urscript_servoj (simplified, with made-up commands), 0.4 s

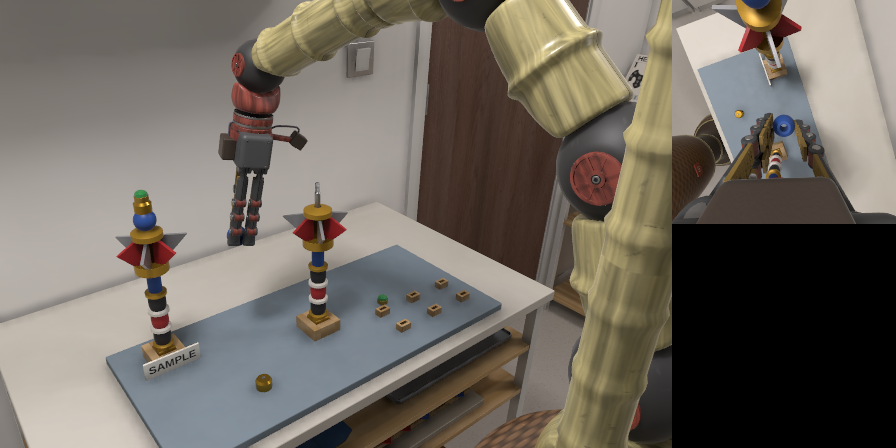R joints -10 16 20 81 11 59 -72, 655 156 1020, 5 17 -98, 97 -23 1, 33. Torso joints 139. Base. Camera -172 520 1471, 74 -51 -44, -56 -83 1
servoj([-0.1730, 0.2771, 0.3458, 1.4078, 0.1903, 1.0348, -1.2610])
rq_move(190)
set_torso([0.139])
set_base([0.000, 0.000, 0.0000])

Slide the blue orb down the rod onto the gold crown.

servoj([-0.0667, 0.1224, 0.2959, 1.4735, 0.1592, 1.1553, -1.0425])
rq_move(197)
set_base([0.000, 0.000, 0.0001])
